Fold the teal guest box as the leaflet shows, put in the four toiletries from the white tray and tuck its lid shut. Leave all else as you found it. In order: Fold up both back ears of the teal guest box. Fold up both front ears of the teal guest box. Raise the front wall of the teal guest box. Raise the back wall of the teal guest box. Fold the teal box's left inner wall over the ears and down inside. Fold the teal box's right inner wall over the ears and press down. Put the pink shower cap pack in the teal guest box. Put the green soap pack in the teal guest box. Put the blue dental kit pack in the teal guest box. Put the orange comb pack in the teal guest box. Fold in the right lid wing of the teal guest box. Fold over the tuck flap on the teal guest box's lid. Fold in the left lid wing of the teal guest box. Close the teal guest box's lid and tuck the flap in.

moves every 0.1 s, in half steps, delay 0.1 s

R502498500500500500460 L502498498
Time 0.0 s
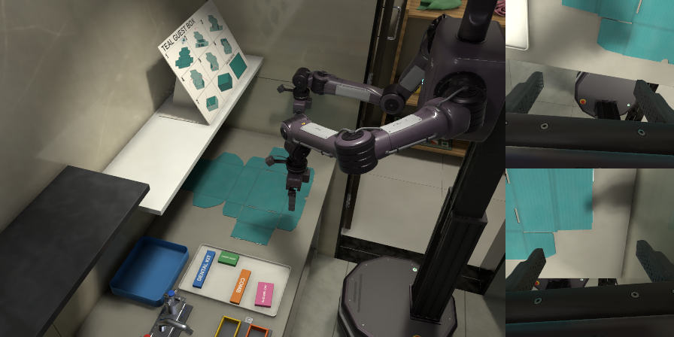C542 R545784630500600500524500597110e629732595 L530774509500600500523500597110e560675448

R486494491504500509460
R462486476512498521460
R448480466515496528500
R444478465516498530500
R444478465516498532460
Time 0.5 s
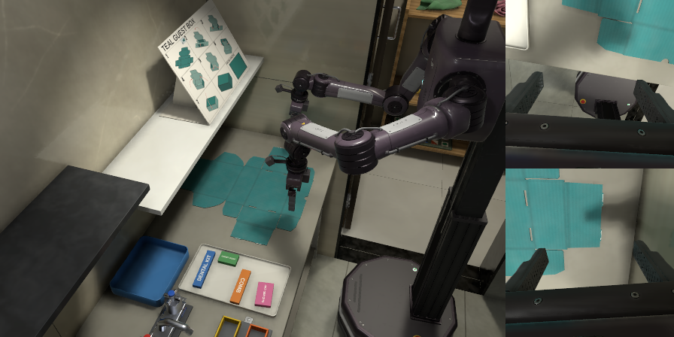C542 R533779623479597512523493597082e632733594 L530774509500600500523500597110e560675448

R444478465516496532461
R460484475511496523500
R484492490
hold
hold
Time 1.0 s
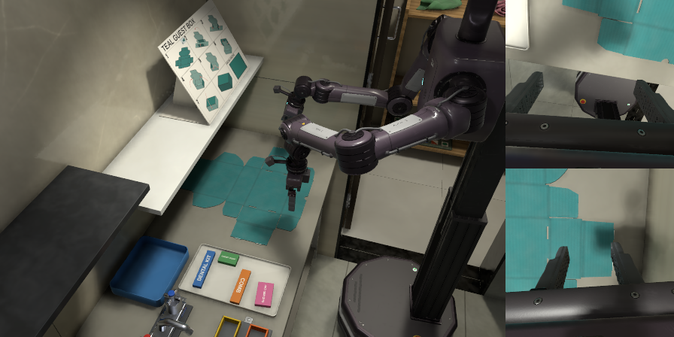C542 R525777619466592517522490597050e634734595 L530774509500600500523500597110e560675448

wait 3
R506496499
hold
R504498501
hold
hold
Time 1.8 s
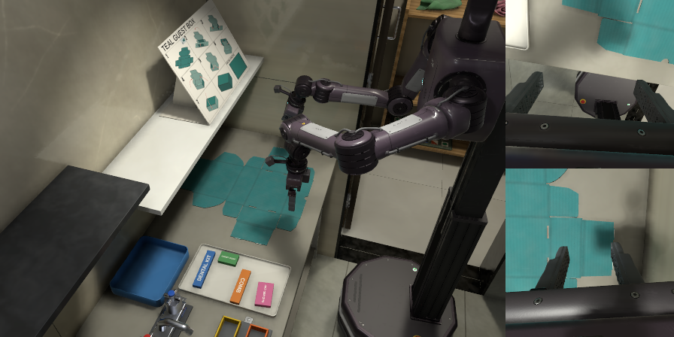C542 R526777619466592517522490597050e634734595 L530774509500600500523500597110e560675448

B501500499
B506503496
B515506491
B525510485
B533513480
B538516477
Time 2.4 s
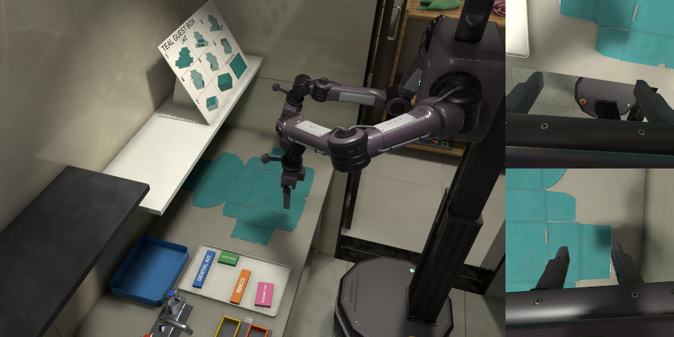C542 R522776623466592518525490596050e626734594 L522774512500600500527500596110e546675452

B541516476
B540515476
B536514478
B529512481
B521509486
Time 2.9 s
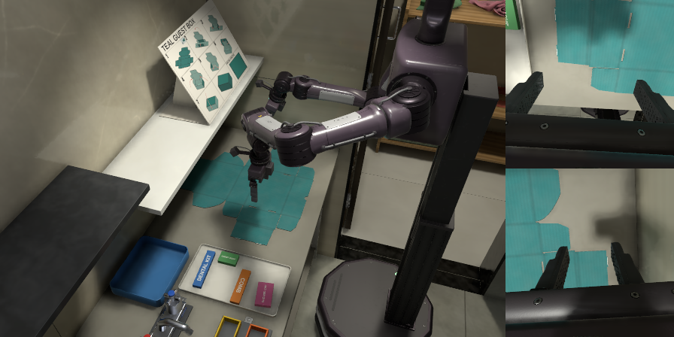C542 R507777632469593521534490594050e611734594 L497775522501600500535500594110e518675459

B512504493
hold
hold
hold
hold
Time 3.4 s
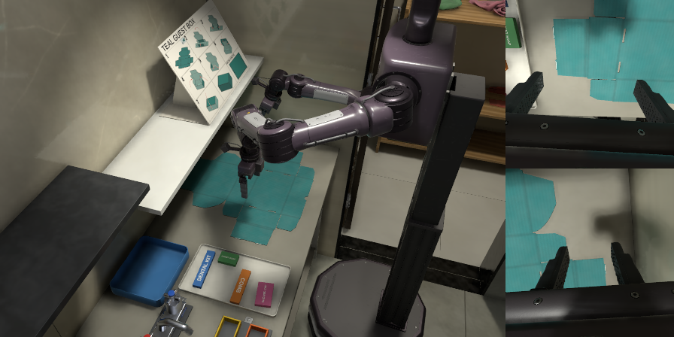C542 R505777634469592522536490593050e609734595 L494774525500600500537500593110e514675460

L498502502
hold
hold
hold
hold
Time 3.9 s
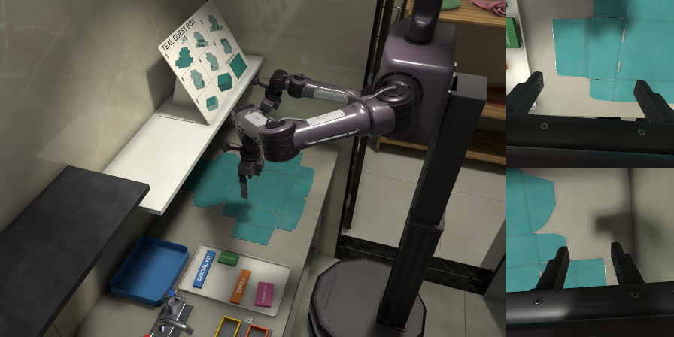C542 R504777634469592522536490593050e609734595 L493775525500600500537500593110e514675461

hold
L468500497501498515460
L431504496502494529460
L419506495503494533460
L422504493505494536460
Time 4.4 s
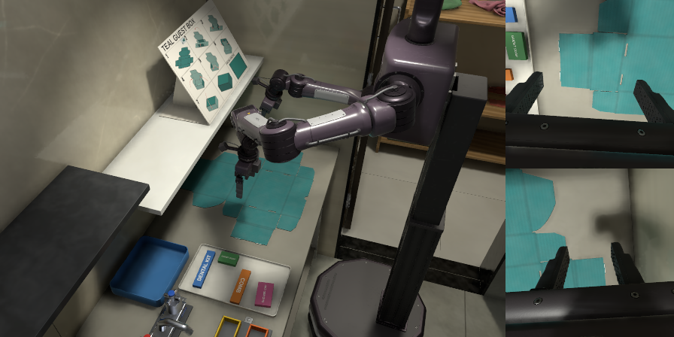C542 R505777634469592522536490593050e609734595 L484775524486599501534504594099e514676460

L424502494505494536460
L429500495503494533473e499502504
L458498497502496521500e498500508
Le499500506
hold
